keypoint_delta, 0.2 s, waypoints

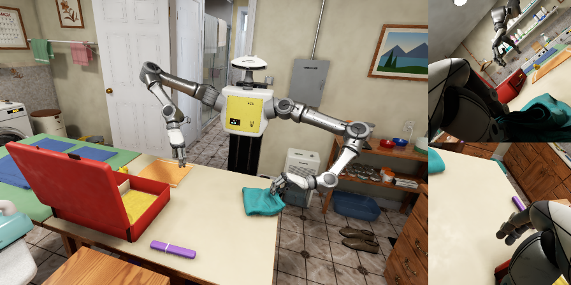R -143 512 953, 0 100 0, 33 0 -94, 85, tips 10 0 134, 25 102 136, 7 102 135, -11 43 71. L 300 600 852, -67 74 1, 73 67 -12, 0, tips 16 -37 135, 26 -52 135, 7 -53 137, -11 -51 132. Base. Camera 1497, 2 40 92, 100 -4 0

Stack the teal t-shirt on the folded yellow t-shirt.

R500500500501500496498500505t500500500i500500500m500500501r500500500 L485474502515510498513512498t503476491i496511496m499508496r500500500 B500500500
